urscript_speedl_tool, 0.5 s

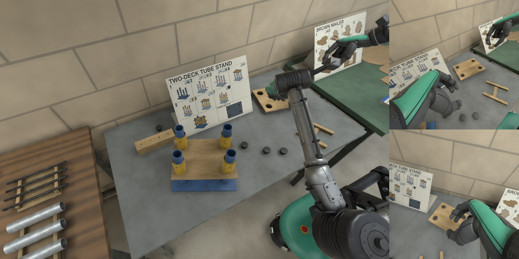R 540 457 680, -39 89 -21, -36 6 93, 25, tips 15 27 124, 24 67 126, 6 66 126, -10 40 66, -21 39 60. L 305 455 469, 45 89 3, 14 -4 -99, 25, tips 15 -27 124, 24 -67 126, 6 -66 125, -10 -40 66, -21 -39 60. Base. Camera 770, -3 79 61, 100 4 0

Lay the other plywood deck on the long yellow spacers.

speedl(in_tool([0.001, 0.000, -0.001, 0.00, 0.00, 0.00]), a=5) # right
rq_move(189) # right
set_thumb([0.000, 0.000, 0.000]) # right
set_index([0.000, 0.000, 0.000]) # right
set_middle([0.000, 0.000, 0.000]) # right
set_ring([0.000, 0.000, 0.000]) # right
set_little([0.000, 0.000, 0.000]) # right
speedl(in_tool([0.000, 0.000, -0.001, 0.00, 0.00, 0.00]), a=5) # left
rq_move(189) # left
set_thumb([0.000, 0.000, 0.000]) # left
set_index([0.000, 0.000, 0.000]) # left
set_middle([0.000, 0.000, 0.000]) # left
set_ring([0.000, 0.000, 0.000]) # left
set_little([0.000, 0.000, 0.000]) # left
set_base([0.000, 0.000, 0.000])
